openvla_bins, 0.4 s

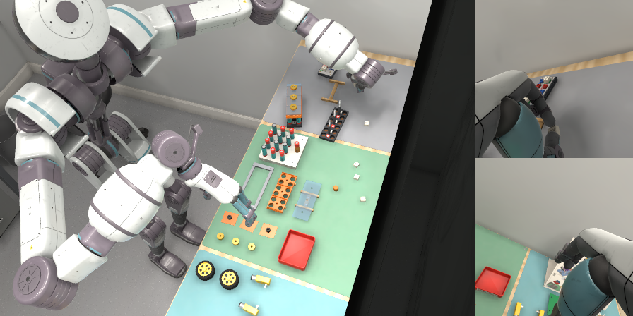R -23 130 1322, 14 56 81, 83 38 -40, 119, tips 21 -14 152, 30 130 154, 6 130 155. L 478 -296 1963, 11 47 87, 28 83 -49, 2, tips 24 -42 134, 27 -73 136, 9 -55 79. Base. Camera 1558, -14 -56 -82

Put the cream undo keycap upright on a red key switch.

128 128 128 128 128 128 255 128 128 128 128 128 128 128 128 128 110 100 128 140 178 201 0 128 128 128 128 128 128 128 128 128 128 128 128
